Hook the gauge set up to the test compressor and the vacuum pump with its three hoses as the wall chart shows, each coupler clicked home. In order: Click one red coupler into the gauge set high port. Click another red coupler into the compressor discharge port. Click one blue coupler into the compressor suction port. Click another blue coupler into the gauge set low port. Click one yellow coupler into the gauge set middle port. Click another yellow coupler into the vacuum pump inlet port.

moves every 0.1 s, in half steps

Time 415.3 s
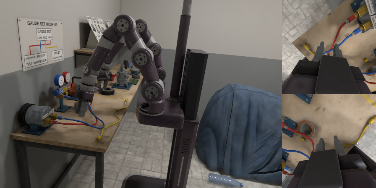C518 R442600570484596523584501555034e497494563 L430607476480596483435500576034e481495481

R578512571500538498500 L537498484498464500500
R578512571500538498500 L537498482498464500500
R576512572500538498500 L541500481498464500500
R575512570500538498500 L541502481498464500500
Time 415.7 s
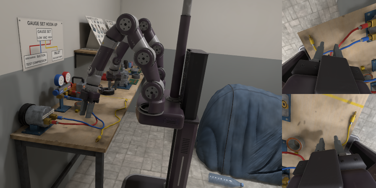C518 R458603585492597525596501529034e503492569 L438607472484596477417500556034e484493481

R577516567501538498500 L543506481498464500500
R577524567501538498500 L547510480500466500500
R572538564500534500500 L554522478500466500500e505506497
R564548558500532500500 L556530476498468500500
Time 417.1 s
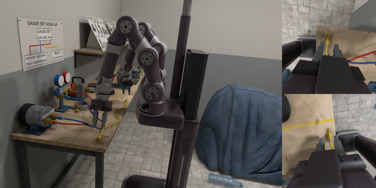C518 R481616606503597525599499489034e504498580 L456616465495596471402500519034e484496479

hold
hold
L502498500
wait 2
R502512500500502500496 L501512498498500500496
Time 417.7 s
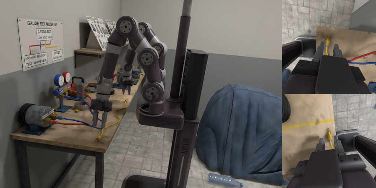C518 R481616606503597525599499489034e504498580 L457616465495596471402500519034e484496479

R502528501 L503530495
R503546503500502502500 L503548495
R504554501500502502500 L505558495498498500500
R504548499 L503550497
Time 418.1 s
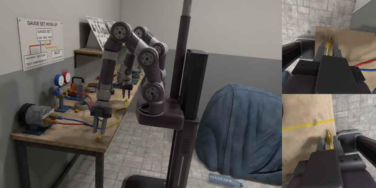C518 R481626607503597525599500487030e500505582 L457626464495595470402501518030e477504480

R504536499 L502538500
R502522500 L502524500
R502512500 L502512500500500502500
L502504500
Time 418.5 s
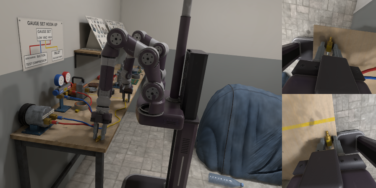C518 R481632607503597526599500488030e498511583 L457632463495595470402501518030e474509480

hold
hold
R501500498500500500470 L502498500500500500470
hold
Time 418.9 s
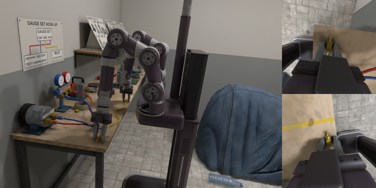C518 R481632607503597526599500487030e498511583 L457632463495595470402500518028e474510480

R500498500
hold
hold
R502498500
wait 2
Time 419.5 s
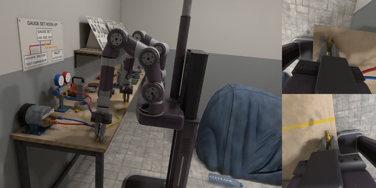C518 R481632607503597526599500487017e498511583 L457632463495595470402500518017e474510480

R502478500500496500500 L502480500500508500500
R498458500500488500500 L502458500500514500500
R491444498500478500500 L502434501500522500500
R481440499500470500500e511472493 L501420506500530500500e567438495
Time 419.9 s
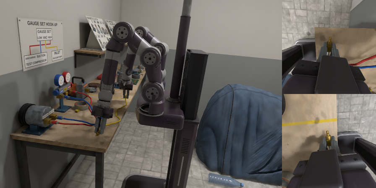C518 R480623607500597526600500499017e501504582 L457622464490595471405500531017e480502479

R471452499500466500500 L491426523500534500500
R464470497500464500500 L482442542500534498500e552468510
R456482497500462500500e498492499 L467462564500536498500e534486518
R454486497500464500500 L458476579502536500500
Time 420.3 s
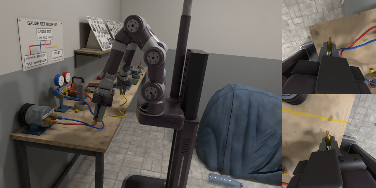C518 R471617606494597525596500526017e502499580 L452610474483595473416501554017e492494481

R454488497498464500500e473490507 L454484586502536500500e498498515
R456490497498464500500 L451486591502538500500
R456492497500462502500 L451486591502538500500
R453492495500462502500 L453488590502536500500
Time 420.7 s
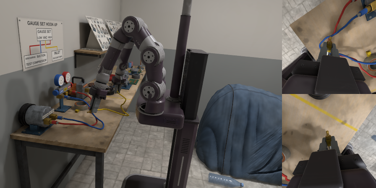C518 R461615605487597522585499552017e497497581 L441608493478595479434501575017e490495488

R455490495500464502500 L453488590502536501500
R455490495500464502500 L453486592502538501500
R457490494500464500500 L455486590502536500500
R455488495498464500500 L453486590502536500500
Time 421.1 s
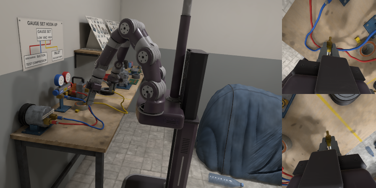C518 R452613604482597519570499571017e493497582 L432605510473595485453501588017e486498496

R458490496499464502500 L453486590502536501500
R458490496500462502500 L455486592502538501500
R455490495500462500500 L455486592502538501500
R453492493500462500500 L453486590502536501500
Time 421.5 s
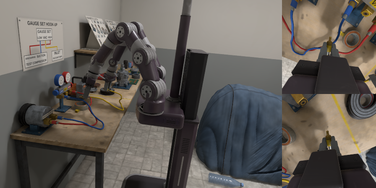C518 R443611604478597512549500587017e490498583 L422603529470595493479501598017e481502503

R453496493500462500500 L451490585502536500500
R451500496500464500500 L451498576502534500500
R448508499500468502500 L448508554502528501500
R448518499500474502500 L449518534502522501500
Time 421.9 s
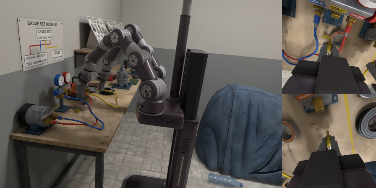C518 R430613603476597505522500598017e484502585 L409603546470595501505501600017e474510510

R454522499500480500500 L454522516502518501500
R463520501500486500500 L463520507500514502500
R482510501500492502500 L480510503
L496502499
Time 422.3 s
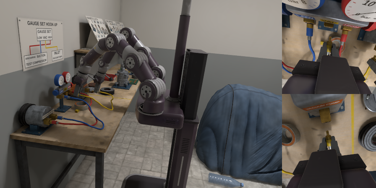C518 R423617604475597503513500599017e478507587 L402607548470595503513501599017e468516512

R504496499
L501498498
hold
hold
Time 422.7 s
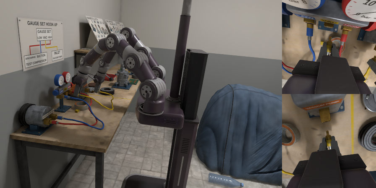C518 R423616604475597503513500599017e478507587 L402607548470595503513501599017e468516512

R501498496
R501496496
hold
hold
hold
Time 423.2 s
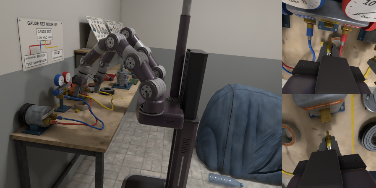C518 R423616603475597503513500599017e478507587 L402607548470595503513501599017e468516512

R490498502500502498500 L490496492
R479498507499502496500 L478494487502500500500
R477500508 L474494488
R479498505 L478496493
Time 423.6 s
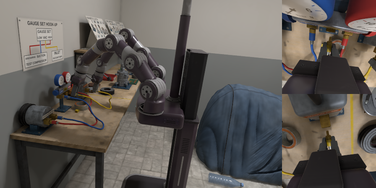C518 R419616605477597503514500599017e476509588 L398607546470595504513500599017e466517511

R482496501 L481496499
R485496500 L484496500
R485498500 L484496500
R484498502 L484498502
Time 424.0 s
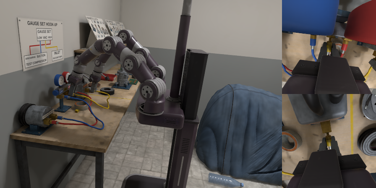C518 R416616605477597503514500599017e474511588 L395607546471596504513500599017e464520511

R486498501 L486496503
L490496502
hold
hold
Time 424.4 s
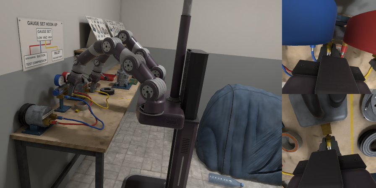C518 R415616605478597503514500599017e474512588 L393607546471596503513500599017e463521511

R488498501 L490496502
R482498501 L484498502
R476498502 L478498503
R472498503 L474498504
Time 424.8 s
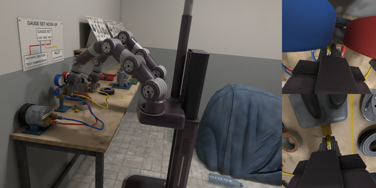C518 R415616606479598503514500599017e473513588 L393607546472596503512500599017e462523511

L474498504
hold
R488498501 L490498502
R492498500 L494498501
